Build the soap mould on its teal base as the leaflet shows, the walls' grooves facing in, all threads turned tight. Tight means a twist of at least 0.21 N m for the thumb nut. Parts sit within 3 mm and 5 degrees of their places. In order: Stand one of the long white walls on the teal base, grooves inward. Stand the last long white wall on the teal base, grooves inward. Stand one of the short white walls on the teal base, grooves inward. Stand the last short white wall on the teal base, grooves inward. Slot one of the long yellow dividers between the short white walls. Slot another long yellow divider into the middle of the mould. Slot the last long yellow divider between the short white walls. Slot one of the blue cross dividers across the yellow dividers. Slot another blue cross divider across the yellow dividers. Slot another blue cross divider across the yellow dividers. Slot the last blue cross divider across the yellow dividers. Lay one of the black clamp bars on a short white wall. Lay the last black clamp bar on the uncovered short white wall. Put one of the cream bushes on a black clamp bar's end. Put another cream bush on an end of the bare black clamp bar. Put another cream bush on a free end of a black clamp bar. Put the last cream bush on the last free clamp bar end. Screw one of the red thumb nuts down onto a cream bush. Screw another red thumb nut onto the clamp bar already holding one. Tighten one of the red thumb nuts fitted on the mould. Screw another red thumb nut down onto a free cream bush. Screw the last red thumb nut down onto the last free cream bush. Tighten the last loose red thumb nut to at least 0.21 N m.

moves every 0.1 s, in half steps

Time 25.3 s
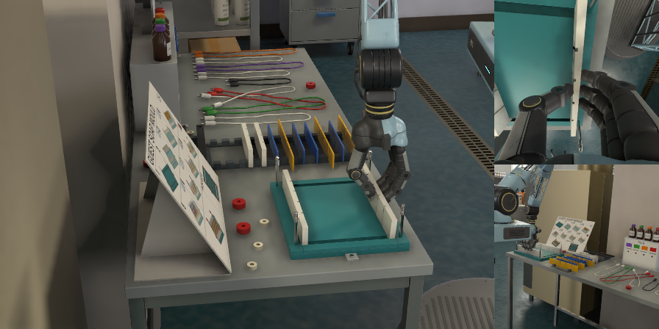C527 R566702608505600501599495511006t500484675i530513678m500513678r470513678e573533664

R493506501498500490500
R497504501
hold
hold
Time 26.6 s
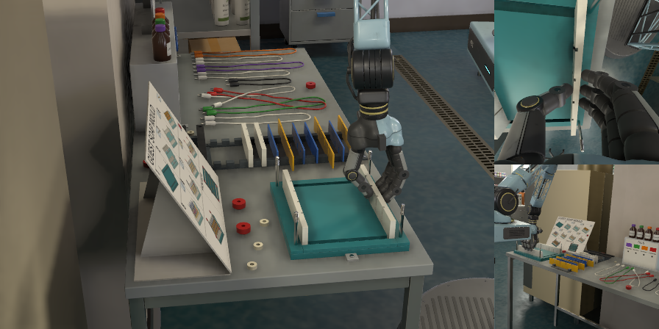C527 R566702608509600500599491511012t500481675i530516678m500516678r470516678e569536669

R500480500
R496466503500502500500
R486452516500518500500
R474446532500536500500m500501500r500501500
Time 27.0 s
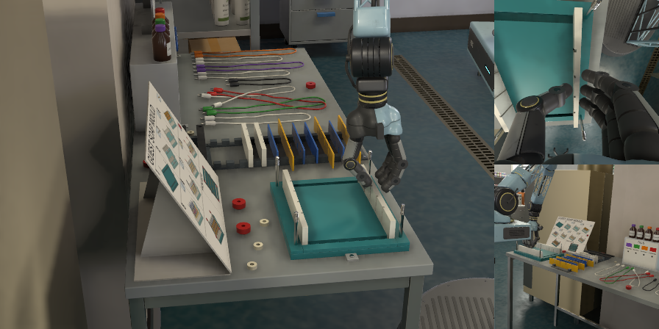C527 R564695610509600500600491503013t500480675i530517678m500517678r470517678e572531672

R455456554501556498500
R438472571501568498500i500501500
R426486582500574500500
R425494584500574500500
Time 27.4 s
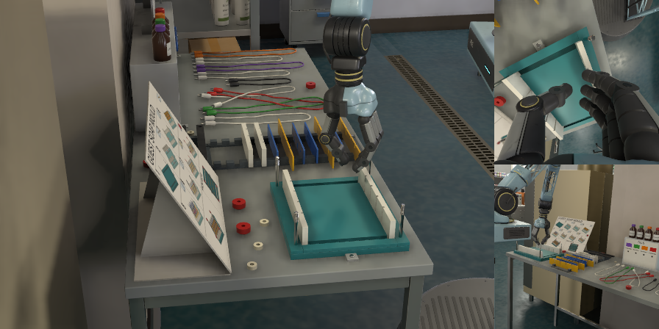C527 R552690624508600496590491458014t500480675i530518678m500517678r470517678e577525683

R431496581500576500500
R437500574500580500500
R439500569502584501500
R442500568502586501500
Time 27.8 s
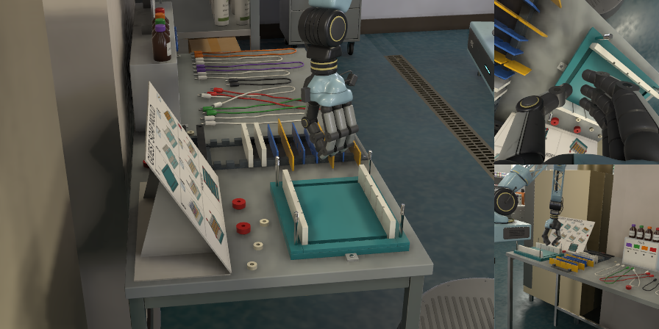C527 R539689639505600493554491416014t500480675i530518678m500517678r470517678e579524689

R443498566502586501500
R443500566500584500500
R444500564502584501500
R444500564502586501500
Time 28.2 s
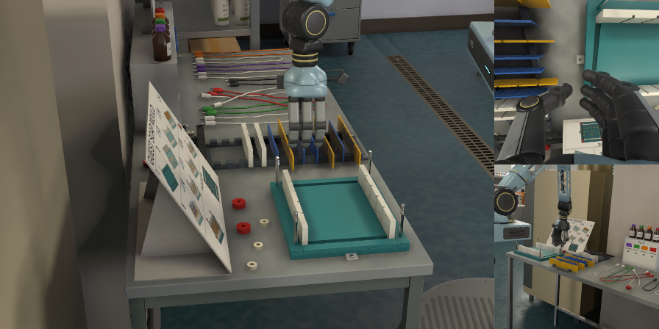C527 R527690652500600492497492400014t500480675i530518678m500517678r470517678e580523690

R444500564502586501500
R443500566502584501500
R442500568502584501500
R439500569502582501500
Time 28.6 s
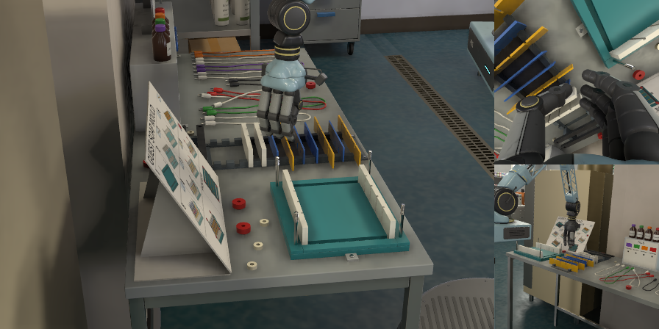C527 R516690665496600494442493419014t500480675i530518678m500517678r470517678e579523688

R434500575500578500500
R429502582500574500500
R426506582502570501500
R432512574502566501500
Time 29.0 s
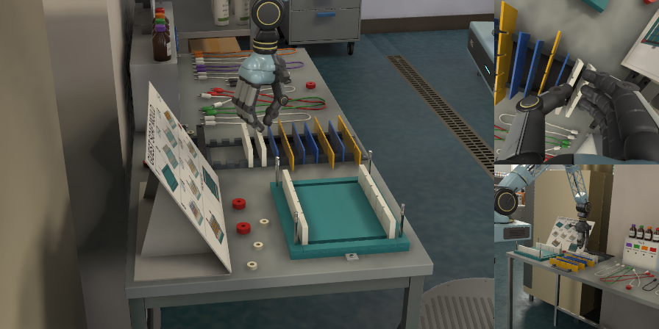C527 R504690679494600496412493453014t500480675i530518678m500517678r470517678e575527688

R447516557502558501500
R462520544502550501500
R479522526501532503500
R490520511501518503500
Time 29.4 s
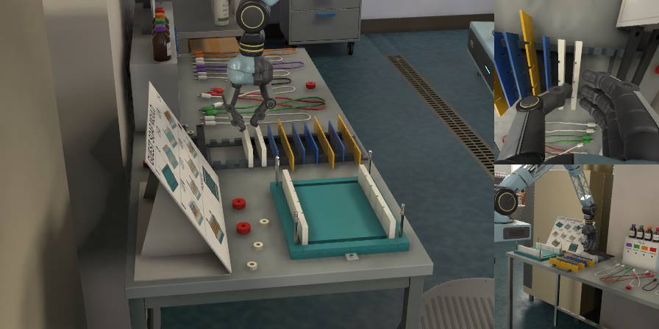C527 R495694689493600499401493487014t500480675i530518678m500517678r470517678e570533686

R498512504
R500504500500502500500
hold
R500500500
hold
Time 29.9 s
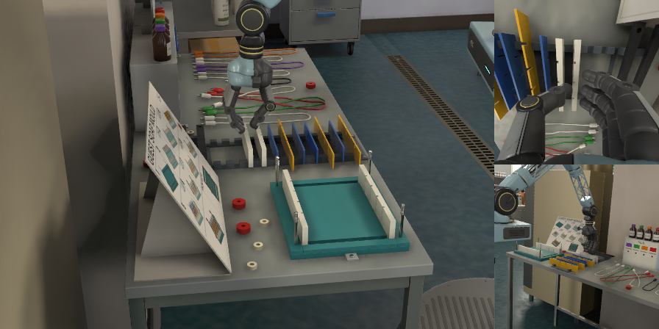C527 R495695689493600499401493489014t500480675i530518678m500517678r470517678e569534686

hold
R501516498
R499530497
R499538497501500498500
R496530498501500494500
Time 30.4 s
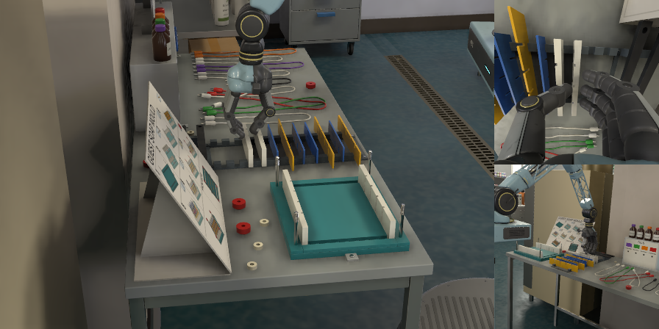C527 R495700689494600499401494489014t500480675i530518678m500517678r470517678e567537686

R496520500501500494500
R493514501501500494500
R496512500501500494500
R496510500501500494500
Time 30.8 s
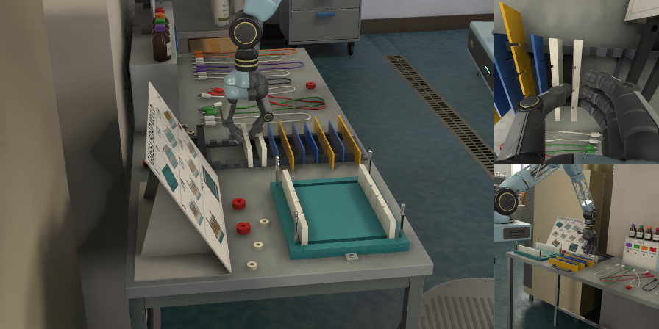C527 R494704689498600500401498489014t500480675i530518678m500517678r470517678e564541685

hold
R497502501
R500500500
hold
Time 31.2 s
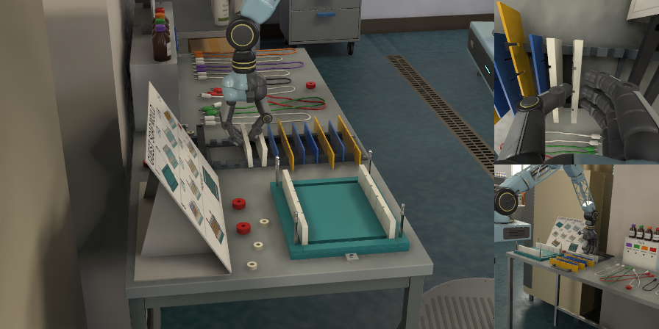C527 R493705689500600500401500489014t500480675i530518678m500517678r470517678e563543685

hold
Rt500503501i500496500m500496500r500496500
Rt500504501i500495500m500494500r500494500
Rt500504500i500495500
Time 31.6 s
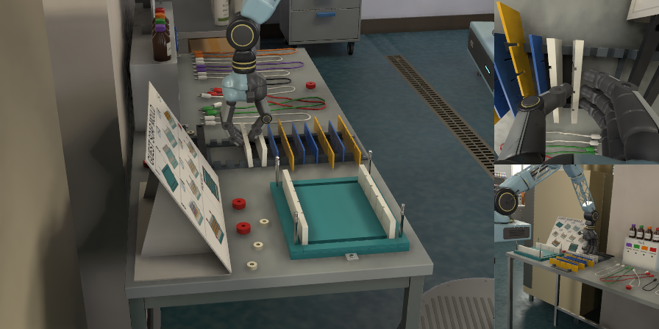C527 R493705689500600500401500489010t500482676i530515678m500515679r470515679e563543684

Rt500501500i500495500m500497500r500498500
Rt500506498i500498499m500497499r500497499
Rt500515494i500494497m500492497r500493497
Rt500523489i500490495m500488495r500488495
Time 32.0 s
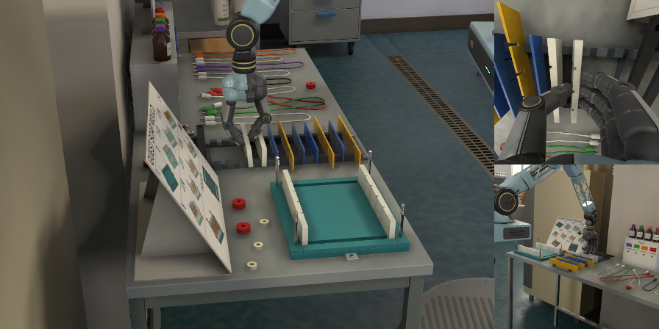C527 R493705689500600500401500489008t500482676i530514678m500513679r470513679e563543684

Rt500524488i500488495m500487494r500487494
R500492500t500524488i500488495m500486494r500487494
R500480500
R503458495r500487495
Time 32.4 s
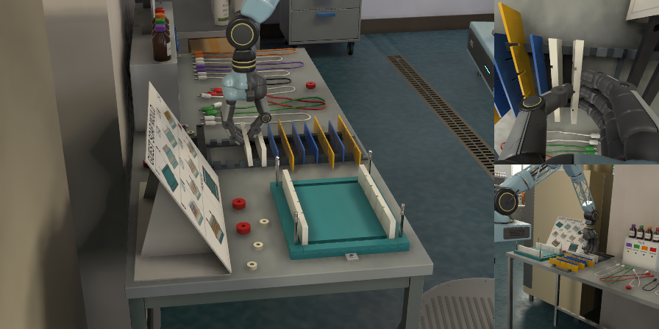C527 R493703689500600500401500489006t500484676i530513678m500513678r470512678e563542684

R508436488e534458485
R517418468500490500500e546444477
R527408442500474500500
R540414415498460499500
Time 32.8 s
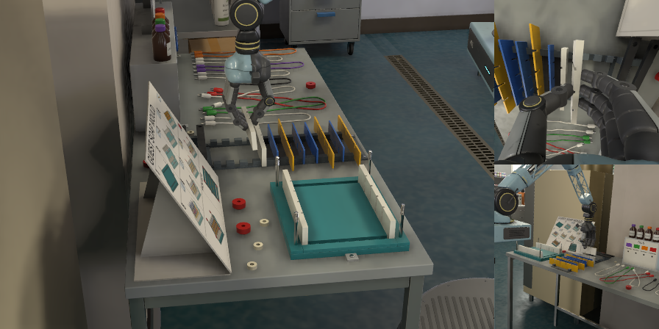C527 R496689683499600500402499482006t500484676i530513678m500513678r470512678e572531681

R548432397498452499500
R554456384499450497500
R558476377499452497500
R559488373499452497500
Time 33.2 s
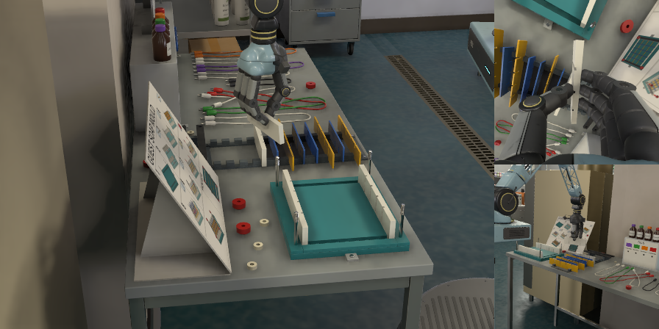C527 R506678661500600499413500451006t500484676i530513678m500513678r470512678e581522675

R560494376498450499500
R559496378498448499500
R560500376498446499500
R557500374498446499500
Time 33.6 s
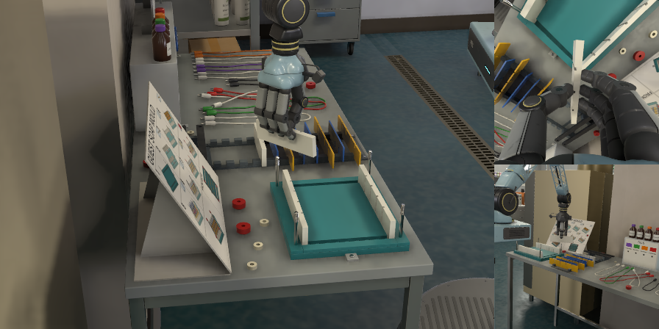C527 R518678636501600498436499423006t500484676i530513678m500513678r470512678e586520667

R558500375497446496500
R558498377497450496500
R558500375499454497500
R561502374498458499500
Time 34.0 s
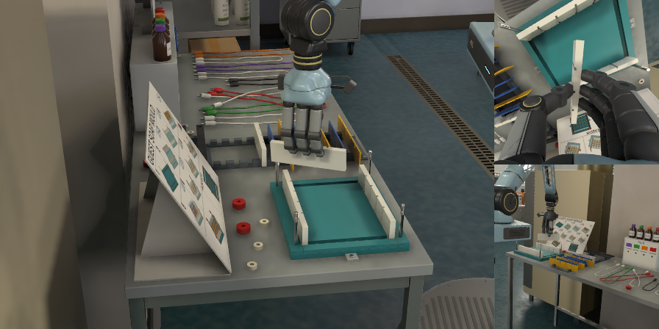C527 R529678611503600498467499406006t500484676i530513678m500513678r470512678e587520658

R563504370498462499500
R558508377498464499500
R555514382498464499500
R547522399499464497500
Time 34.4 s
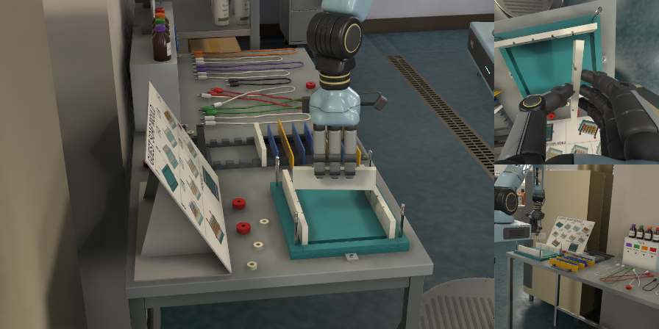C527 R541679586504600499492499400006t500484676i530513678m500513678r470512678e588524646

R539528421499466497500
R525530447498476499500
R515528472497486501500
R505520489
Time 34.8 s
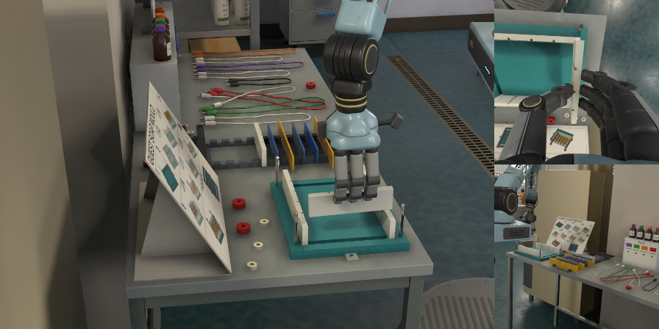C527 R547685573505600499510499401006t500484676i530513678m500513678r470512678e585530639

hold
hold
hold
R502500501
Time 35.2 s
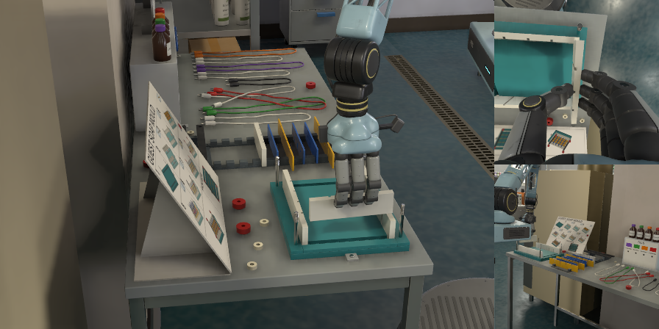C527 R547687573505600499511498401006t500484676i530513678m500513678r470512678e585531638

hold
hold
hold
R499508502503498499500
R497516501504496497500
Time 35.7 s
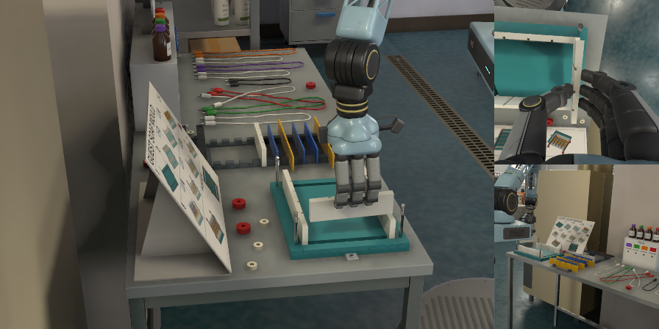C527 R547688573505600500512499401006t500484676i530513678m500513678r470512678e585531638

R498520499
R498514499
R496508500
R493506501
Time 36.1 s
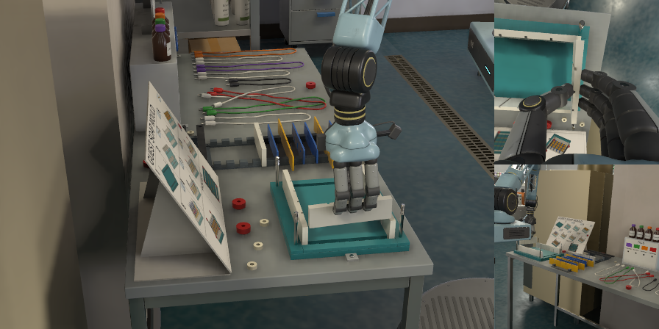C527 R546691573506600500513500401006t500484676i530513678m500513678r470512678e583534637

R496512500501500503500
R500518500500500504500
R504526500499500506500
R504532502
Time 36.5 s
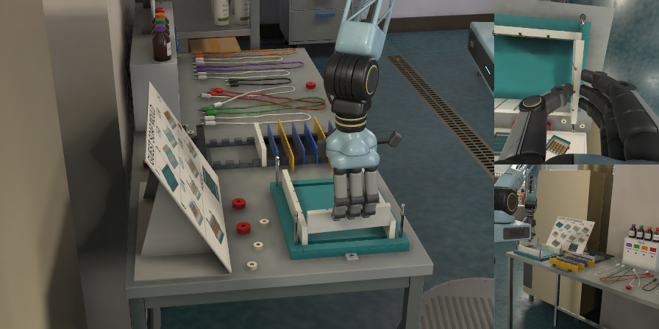C527 R546695573503600500513500401006t500484676i530513678m500513678r470512678e583535635

R503532504
R504526502
hold
R502504501
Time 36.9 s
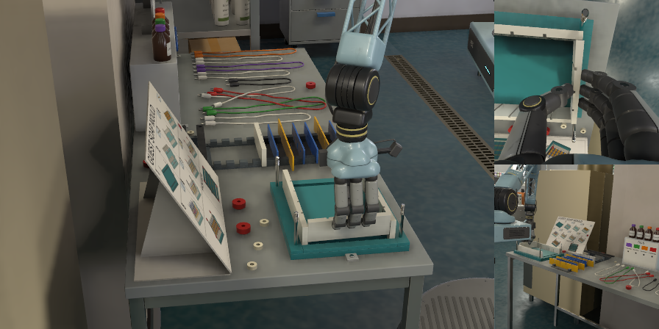C527 R546699573503600500512500401006t500484676i530513678m500513678r470512678e582538632

hold
R500500500
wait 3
R500502500
R500506500
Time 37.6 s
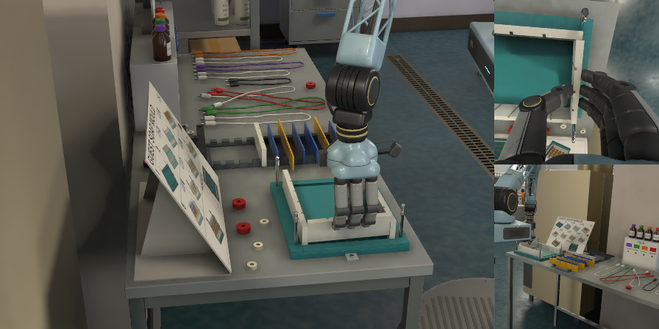C527 R546700573503600500512500401006t500484676i530513678m500513678r470512678e582538632

R500508500
hold
R501502498
hold
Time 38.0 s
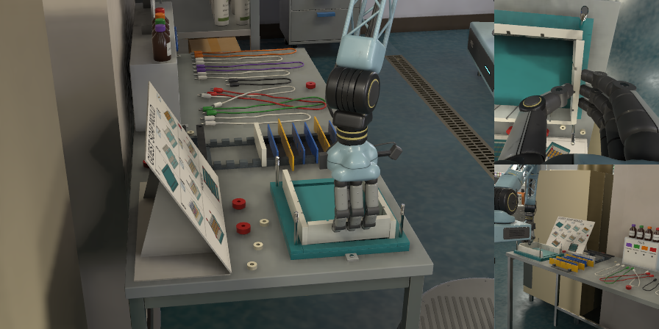C527 R546701573503600500512500401006t500484676i530514678m500513678r470512678e581539632

R501502494
R501500494
R501502498497500501500
R501504503493500501500
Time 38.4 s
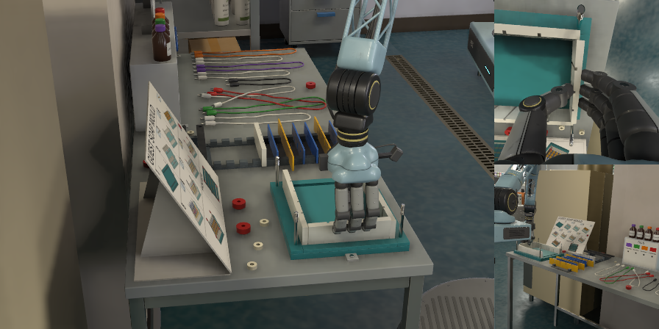C527 R547701572502600499512499401006t500484676i530514678m500513678r470512678e581539631

R500508509487500500500
R500508513482500500500
R499506511485500500500
hold
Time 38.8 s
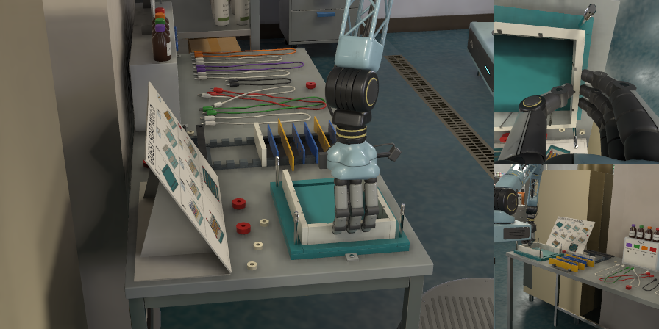C527 R546703574502599490512490401006t500484676i530514678m500513678r470512678e578539637

hold
Rt500523490i500487495m500486494r500488495
hold
hold
Rt500512495i500493497m500493497r500494497
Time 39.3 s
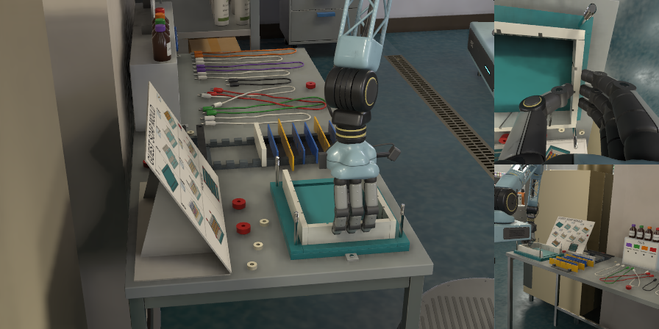C527 R547703574502599490512490401006t500484676i530514678m500513678r470512678e578539638

Rt500500499i500499500m500499500r500499500
R500498500t500499500i500501500m500501500r500501500
hold
R500498500t500500499i500501500m500501500r500501500
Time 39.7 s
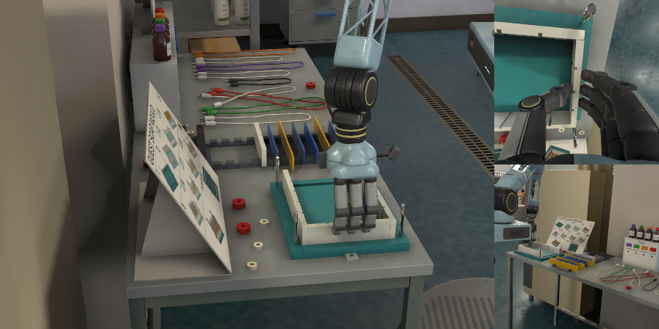C527 R547703574502599490512490401010t500481676i530515678m500515679r470514678e578539638

R502496501i500501500m500501500r500501500
Rt500498500i500503500m500503500r500503500
R500492500t500498500
R499480502i500501500m500501500r500501500
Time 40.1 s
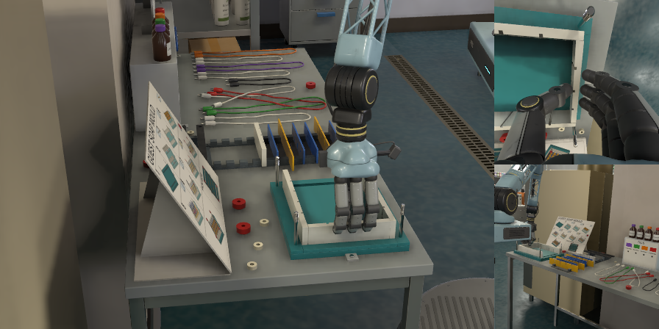C527 R547702574502599490512490401014t500480676i530518678m500517679r470516678e578538638

R497462505500502500500
R493440525500510500500
R482426549502520501500t500501500m500501500r500501500
R466438586502530501500m500501499
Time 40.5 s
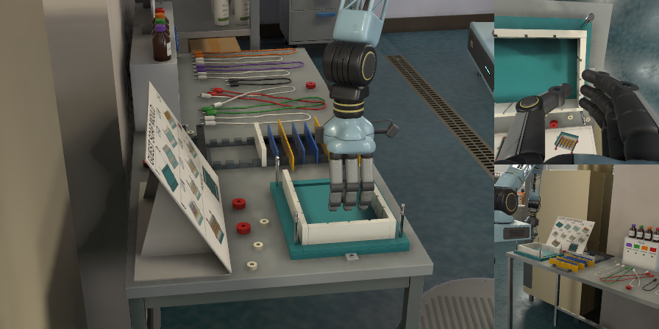C527 R544690580501599490504490401014t500480676i530518678m500517679r470517678e582530644

R457462615500536500500
R449486633501542498500
R448496635501546498500
R452500630503550499500
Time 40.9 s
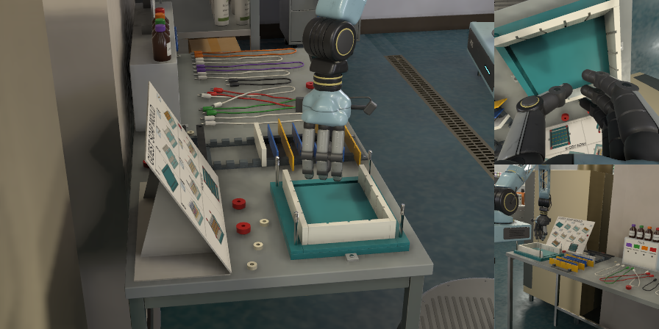C527 R535686606498600490474490404014t500480676i530517678m500518678r470517679e584523657

R453500628502552501500
R451500627503554499500
R451500627503558499500
R451500627503558499500
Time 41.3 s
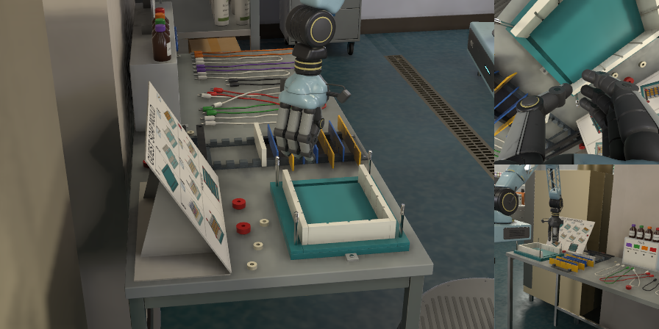C527 R525687631495600493439491421014t500480676i530517678m500518678r470517679e584521666

R452500626502558501500e497496530
R451500627502556501500e495498531
R451500627503556499500e492502532
R452500630501552498500e487508538
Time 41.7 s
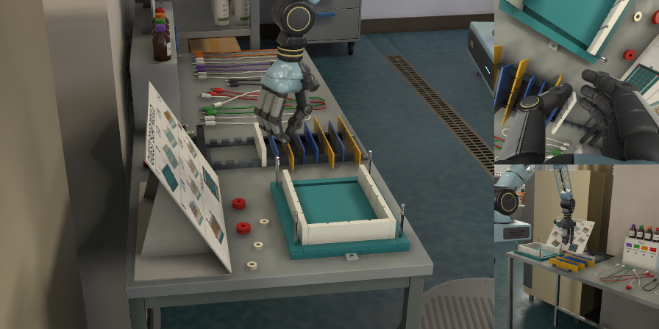C527 R516687657494600496414492450014t500480676i530517678m500518678r470517679e583521674

R450502631501548498500e483510541
R451506629502544501500e478516543
R454514622502540501500e474522541
R462526601502534501500
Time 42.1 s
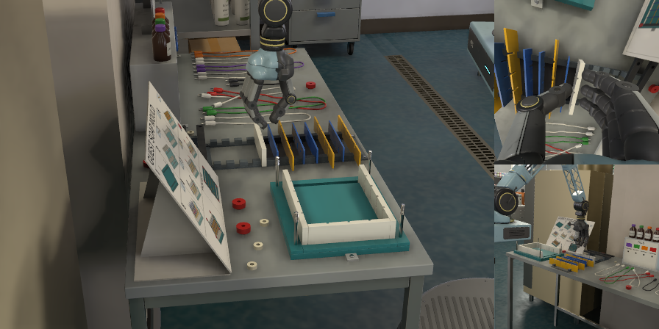C527 R507688679493600498403493475014t500480676i530517678m500518678r470517679e579524683

R471536577500528500500
R481536544502518501500
R492530521502508501500
R498518504
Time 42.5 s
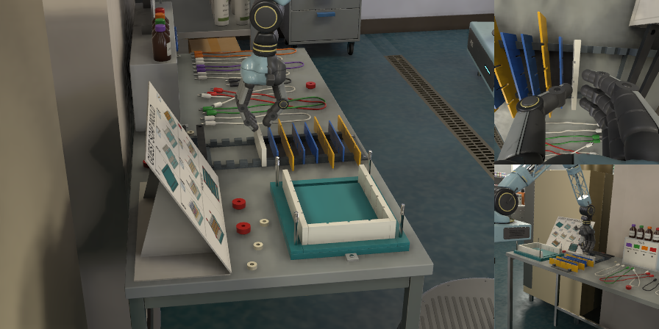C527 R503694690493600499401493489014t500480676i530517678m500518678r470517679e573530686

hold
R500500500
hold
hold
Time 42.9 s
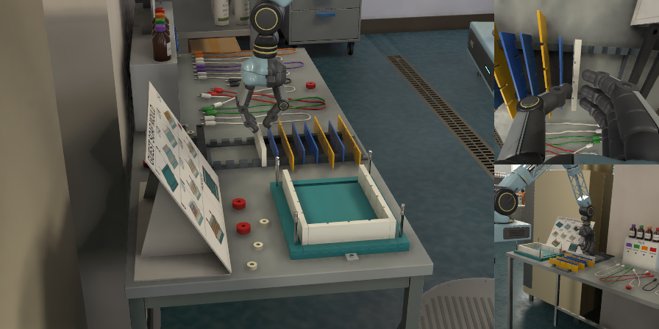C527 R503695690493600499401493489014t500480676i530517678m500518678r470517679e572530686

hold
hold
R501516498500502500500
R501530498
R499538497500502496500
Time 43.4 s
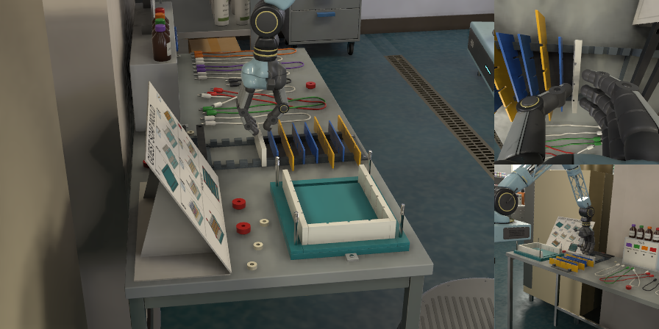C527 R503697690493600499401493489014t500480676i530517678m500518678r470517679e571532686

R496530498501500494500
R496522500501500494500
R496516500501500494500
R496512500501500494500
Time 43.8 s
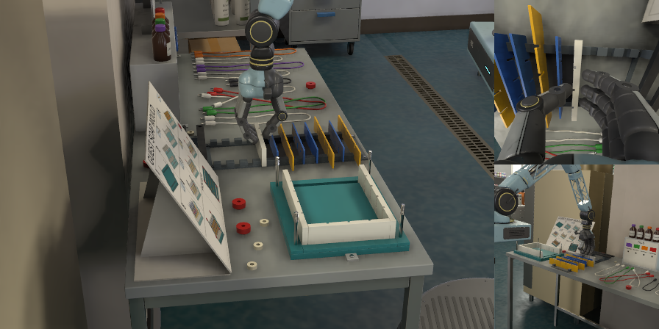C527 R503703690498600500401498490014t500480676i530517678m500518678r470517679e567537685

R494508499501500494500
hold
R498504499
hold
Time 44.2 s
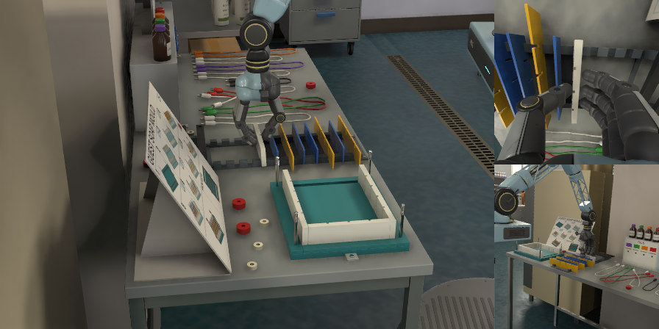C527 R502705690501600500401501490014t500480676i530517678m500518678r470517679e565539684

R500500500
hold
hold
Rt500503500i500496499m500497500r500495499
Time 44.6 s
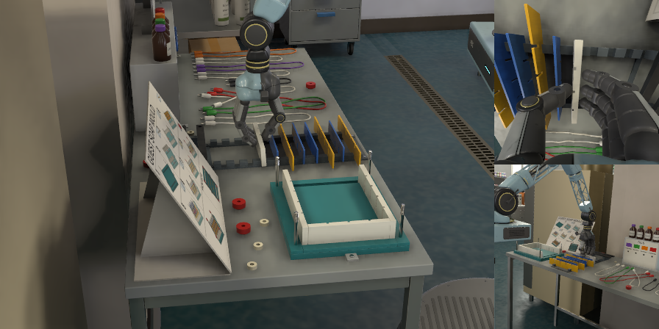C527 R502705690501600500401500490014t500480676i530517678m500518678r470517679e565539684

Rt500505500i500494499m500496500r500494499
Ri500494500m500496500r500494500
Rt500499500i500500501m500495500r500501500
Ri500501500m500495500r500501500
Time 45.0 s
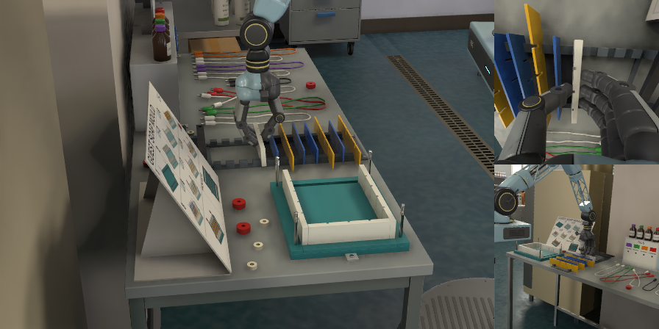C527 R502705690500600500401500489009t500482676i530514679m500514678r470514679e565539684

Rt500505498i500497498m500499499r500496498
Rt500516494i500492497m500495498r500491497
Rt500524490i500488496m500491496r500487496
R500494500t500525488i500487495m500489495r500487495
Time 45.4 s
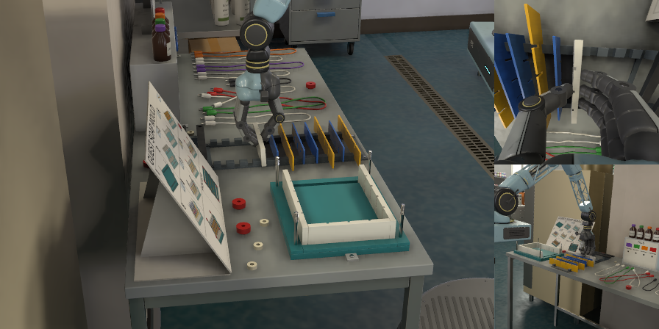C527 R502705690500600500401500489007t500483676i530513678m500513678r470513678e565539684

R500482500
R504462497t500523489i500486495
R505440494m500489495r500486494
R513422482500510500500
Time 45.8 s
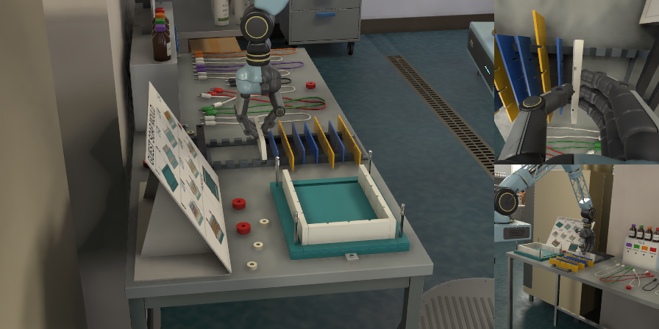C527 R502698689500600500401500490006t500484676i530513678m500513678r470513678e569534684

R524410467500530500500
R537416449497550501500
R547430438497568501500
R553452430498576499500
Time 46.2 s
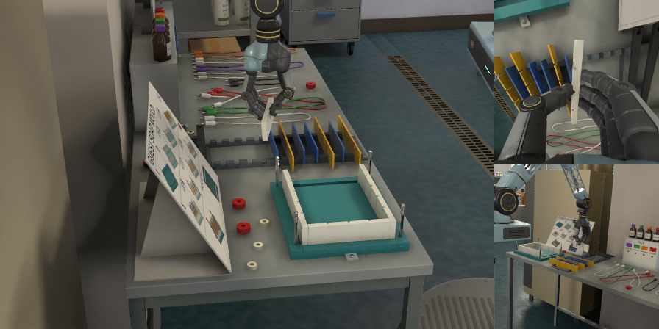C527 R509682680499600499402499520006t500484676i530513678m500513678r470512678e581522676

R556468422498580499500
R559482417497576501500
R564490415497570501500
R565498413500566500500
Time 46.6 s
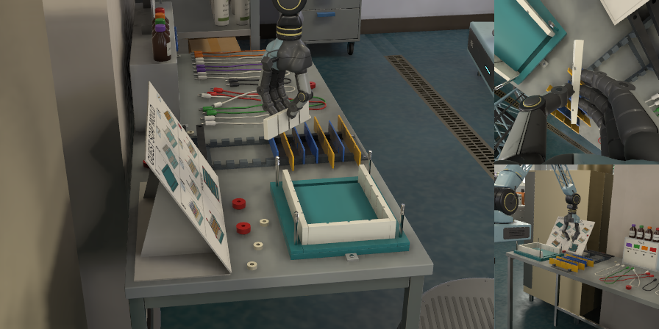C527 R519678666497600498422499563006t500484676i530513678m500513678r470512678e592516661

R567504410500562500500
R564510411500560500500
R560514418499560502500
R554520428499558502500
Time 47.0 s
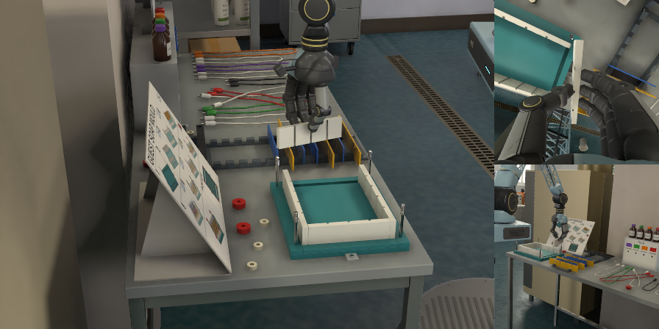C527 R533679647496600499461499592006t500484676i530513678m500513678r470512678e601514646

R542528443499552502500
R529530463500540500500
R514528480500522500500
R507522490500508500500
